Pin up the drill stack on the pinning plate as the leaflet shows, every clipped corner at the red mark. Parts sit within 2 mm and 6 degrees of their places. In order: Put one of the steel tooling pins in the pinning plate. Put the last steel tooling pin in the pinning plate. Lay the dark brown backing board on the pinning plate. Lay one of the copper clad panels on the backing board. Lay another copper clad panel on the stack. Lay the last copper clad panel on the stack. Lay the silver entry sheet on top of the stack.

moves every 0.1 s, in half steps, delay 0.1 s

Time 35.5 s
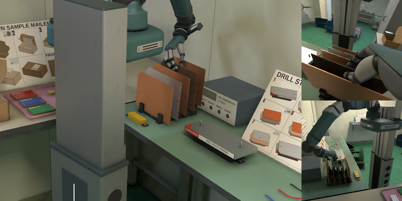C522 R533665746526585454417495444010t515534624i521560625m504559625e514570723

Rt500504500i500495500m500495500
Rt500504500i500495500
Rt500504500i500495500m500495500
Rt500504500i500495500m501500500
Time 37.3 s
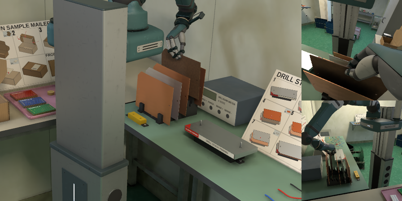C522 R534651745526586455417496445000t515541624i520552625m505553625e514559722

R532450412526508498500
R534474396533508497500
R532492392534508495500
R531502393534508492500
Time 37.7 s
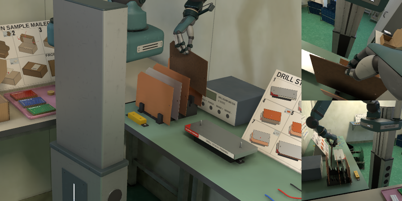C522 R541643727526593473414509449000t515541624i520552625m505553625e518531708

R528508396534506490500
R524514397534506487500
R522520399532506484500
R521526403530506482500
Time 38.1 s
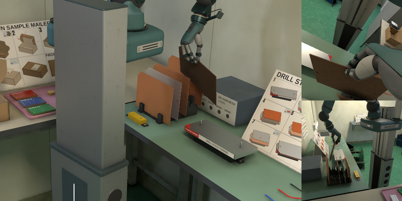C522 R547646705533594496414528459000t515541624i520552625m505553625e522515691

R518532408529506478500
R515538411526508475500
R515546417522510474500
R516552424520512472500
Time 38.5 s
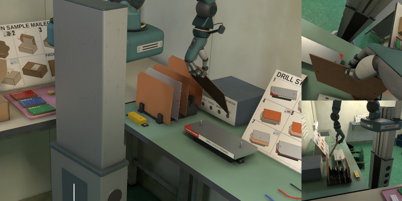C522 R552653685548587513418550471000t515541624i520552625m505553625e526509677

R517558431518514469500
R517560437515516469500
R517558442512516469500
R515556449512516469500
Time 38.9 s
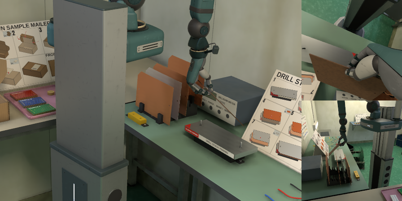C522 R557665671567572516429569486000t515541624i520552625m505553625e539517671

R512552455512514466500m500489494
R511548459511514465500
R507542463509512466500
R504536466509512466500
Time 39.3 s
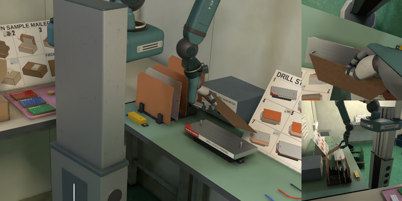C522 R560675661586550513449586500000t515541624i520552625m506553625e557540666

R498530469511512465500
R489526469509512463500
R480528467508510465500
R472530468506510469500
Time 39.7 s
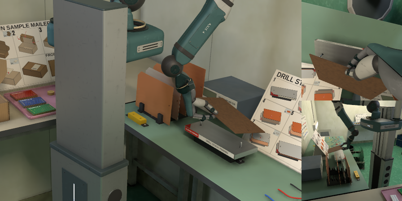C522 R560679655595529509470595509000t515541624i520552625m506553625e563557662

R471532475503508480500
R475530485
R483518494
hold
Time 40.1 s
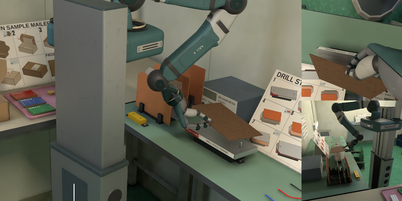C522 R554684651598518505482598512000t515541624i520552625m506553625e566578658

R500502500
hold
hold
hold
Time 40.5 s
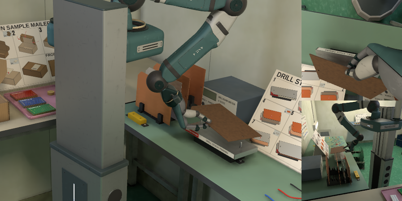C522 R554685651598518505482598512000t515541624i520552625m506553625e566580658

R500502500500500506500t503521491i499486494m499491495
R500506500500500511500t502514495i500490496m499493496
R499512499498500518500t502510496i500492497m499495497
R499516499497500525500t502508498i501494498m500497499
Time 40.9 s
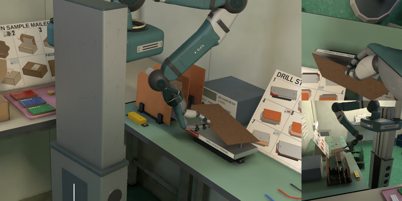C522 R554686651597523505476597511000t515540624i521552625m504553625e566578658

R499520499495500532500t502506498i500497499m500497499
R500520500495500535500t502505498i500498499
R500520500495500532500t502504499i500499500m500497498
R500518500495500530500t502503499
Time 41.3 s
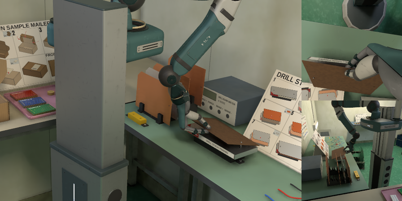C522 R554691650589545503455589507000t515539624i521552625m504555626e566567657

R500514500497500523500
R501508501498502516500t501502500i499498499
R500504500500502508500
Rm500498499
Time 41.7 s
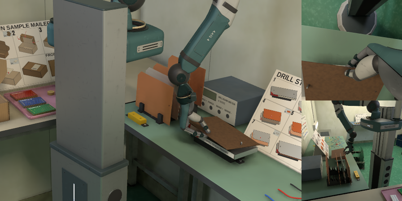C522 R553694650582557502443582506000t515539624i521553626m504555626e565561657

Rt501502499
hold
Ri500498499
R499500501
R496500501
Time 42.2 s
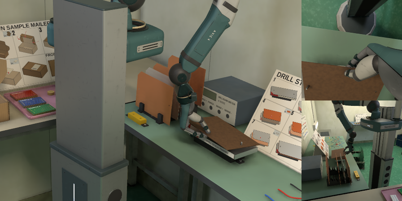C522 R553694650582557502443582506001t515538624i521553626m504555626e565561657

R496500501499498501500
R496500501
R496500501
R494500500500500500500
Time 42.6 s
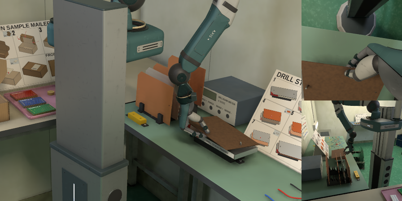C522 R553694650582558502442581505001t515538624i521553626m504555626e565561657

hold
hold
hold
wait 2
R497498500
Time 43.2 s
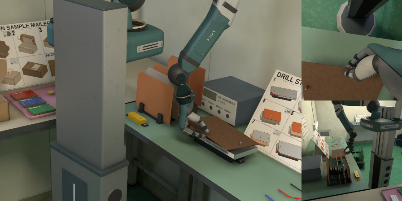C522 R552694650582558502442581505001t516537624i521553625m504555626e565561657

R494498500
hold
R496500498
hold
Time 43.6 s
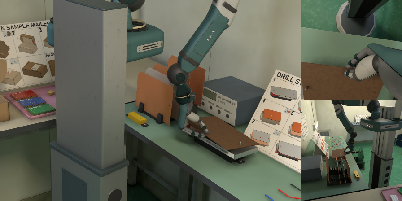C522 R552694650582558502442581505001t516537624i521553625m504555626e565561658

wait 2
Rt499503499
hold
R497500500500502500500
R499500499
R497500497
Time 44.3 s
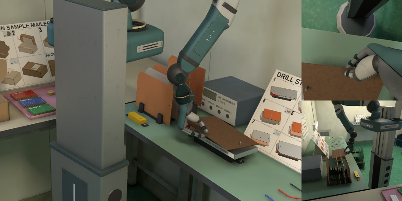C522 R551694650582558502442581505002t515537624i521553625m504554625e565561657

R497500497500502500500
R497500497
hold
hold
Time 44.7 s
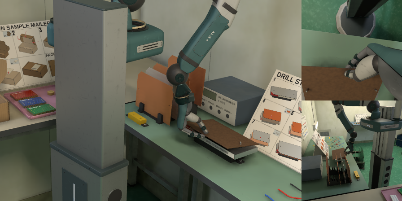C522 R551694649582558501442581506002t514537624i521553625m504555626e565562657

hold
hold
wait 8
R497498500500498500500t502503500i500499500
R496498498497496500500
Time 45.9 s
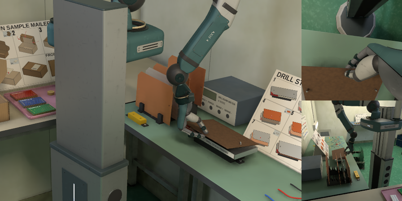C522 R551694649582558501442581506002t514537624i521553625m504555626e565562656

hold
R497500500500498500500t501503499
hold
hold
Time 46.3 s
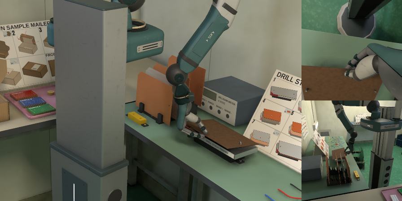C522 R551694649582558502442581504002t515537625i521553626m504555626e565562656

R496500498
hold
hold
R499498499
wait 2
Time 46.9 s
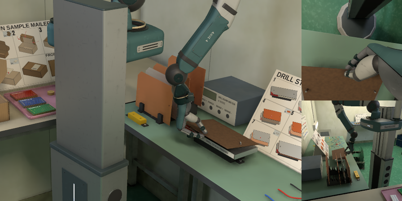C522 R550694649582558502442581504002t515537625i521553626m504555626e566562656

hold
hold
hold
hold
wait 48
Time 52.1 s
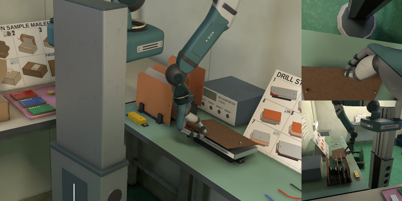C522 R550694649582558502442581504002t515537625i521553626m504555626e566562656

hold
hold
hold
hold
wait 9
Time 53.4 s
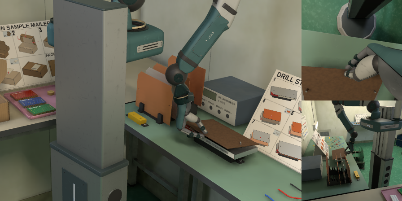C522 R550694649582558502442581504002t515537625i521553626m504555626e566562656

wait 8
R499506501
R500512500
R499518499
R499518499
R500518500
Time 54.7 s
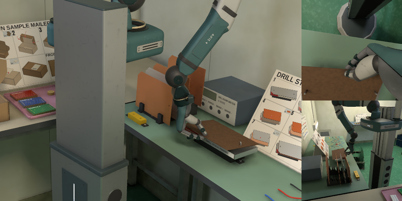C522 R550697649582558502442582504002t515537625i521553626m504555626e566565656

R500514500
R500508500
hold
hold
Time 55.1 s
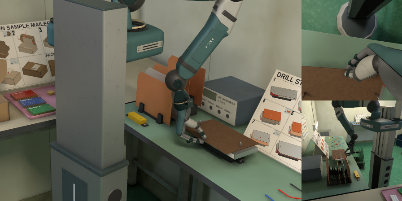C522 R550700648582558502442582504002t515537625i521553626m504555626e566568656

hold
R500500500t500501500i500499500m500499500
Rt499500500i500499500m500499500
Rt500498500i500502500m500502500
Rt500496500i500505500m500504500
Rt500493499i500509499m500507499
Rt500496500i500507500
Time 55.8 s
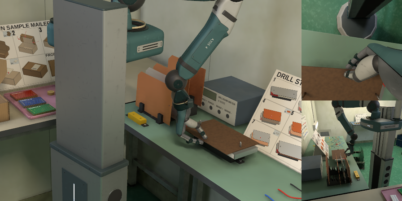C522 R550700648582558502442581504008t515534625i521557626m504558626e566568656

Rt501499500i500504500m500503500
hold
R496500498500502500500i500499500m500499500
R489500494
R478500491500504500500
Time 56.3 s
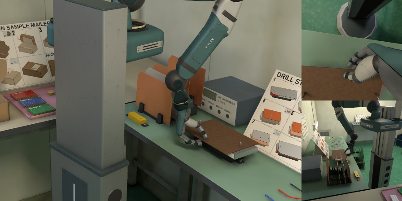C522 R550700648582558502442581504015t515532624i521562626m504562626e566568656

R468498486500504500500
R468496486500504500500
R475494491
R482496495
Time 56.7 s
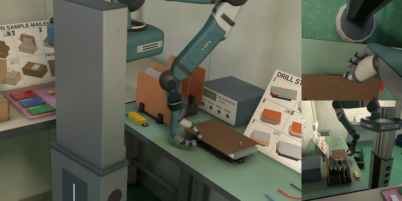C522 R544699646582558500442581506014t515532624i521561626m504561625e567571653

R493498498
hold
hold
hold
R496486507501500504500t500499500i500501500m500501500
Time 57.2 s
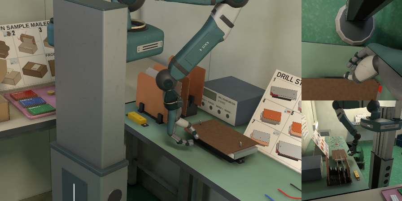C522 R542699645582558499442581506014t515532624i521561626m504561625e567572653

R488474517501496510500
R475468535500492520500
R465468553498488530500
R460470563495484532500
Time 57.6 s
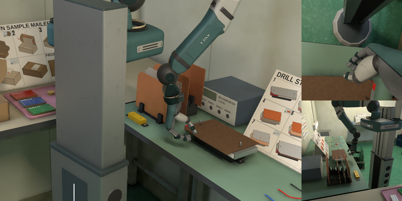C522 R539694649577564502436577505016t515531624i521562626m504562625e565565659

R460470568491482534500
R463466571486482532500
R464462573482480531500
R466460574478480526500
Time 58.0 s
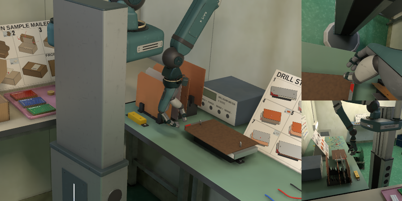C522 R530688663559580506420559492016t515531624i521562626m504562625e553548683

R470456576475480523500
R473454576473480521500
R474454577470482518500
R475454581468482516500
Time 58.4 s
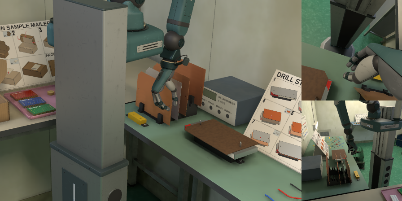C522 R522679679544590498414542471016t515531624i521562626m504562625e531533701

R477454586467482512500
R477458591466482510500
R478460596467482509500
R478464601466482508500
